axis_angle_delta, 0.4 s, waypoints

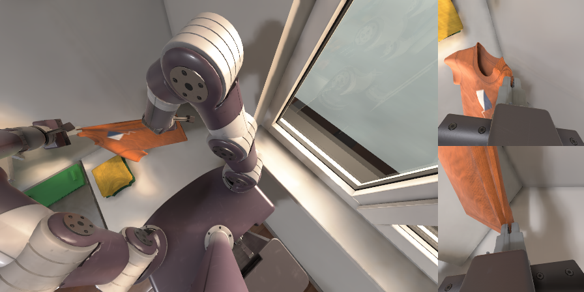R 431 -120 381, 59 -31 -74, 66 -33 67, 4. L 609 230 382, 59 -30 -75, 66 -34 67, 4. Base. Camera -8 -37 890, 35 -27 -90, -61 -79 0

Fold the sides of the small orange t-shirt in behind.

right position: 7.2 -2.6 -0.2; rotation: -0.29 -0.76 0.58 12.6; gripper: 0.0
left position: 2.8 -0.7 -0.1; rotation: -0.30 -0.74 0.60 11.6; gripper: 0.5
base: 0.0 0.0 0.0
